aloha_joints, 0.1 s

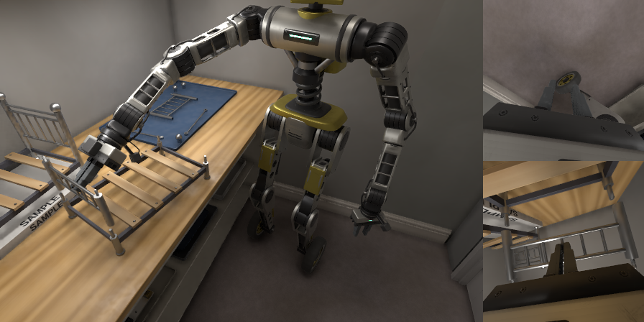R joints 72 23 -82 45 -141 25 45, 765 -218 971, 86 7 -51, -7 100 1, 4. L joints -33 18 -2 64 -153 32 -146, 49 350 512, 0 0 -100, 71 -71 0, 30. Torso joints 469. Base. Camera 906 397 1430, -62 -48 -62, -62 79 0
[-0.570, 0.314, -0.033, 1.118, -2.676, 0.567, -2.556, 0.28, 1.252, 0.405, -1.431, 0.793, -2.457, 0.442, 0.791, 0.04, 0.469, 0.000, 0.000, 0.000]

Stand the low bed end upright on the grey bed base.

[-0.570, 0.314, -0.033, 1.118, -2.675, 0.566, -2.557, 0.28, 1.252, 0.369, -1.438, 0.720, -2.429, 0.406, 0.753, 0.00, 0.469, 0.000, 0.000, 0.000]
